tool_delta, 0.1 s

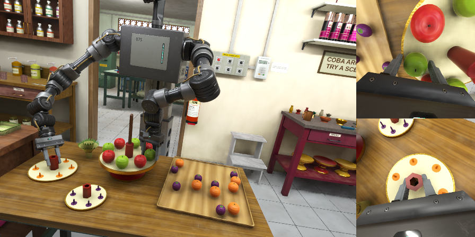R -508 536 842, 46 77 -45, -70 0 -71, 33. L -76 470 892, 0 100 0, -90 0 44, 67. Base. Camera 578, 4 29 96, 99 -13 0

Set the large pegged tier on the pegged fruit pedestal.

R502500497500500500467 L500500497 B500500500
